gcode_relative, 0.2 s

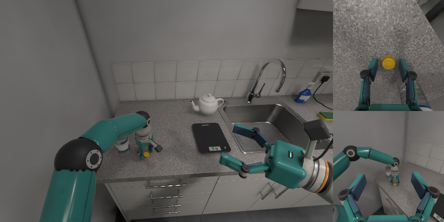R 356 -162 1294, 61 79 -7, 79 -62 -2, 96. L 590 69 929, 0 0 -100, -69 73 0, 48. Camera 147 -6 1561, 78 -5 -63, -6 -100 0

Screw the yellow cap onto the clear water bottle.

T2 G91 G1 X-0.5 Y-0.1 Z-0.5 A0.0 B0.0 C0.0 S7.9
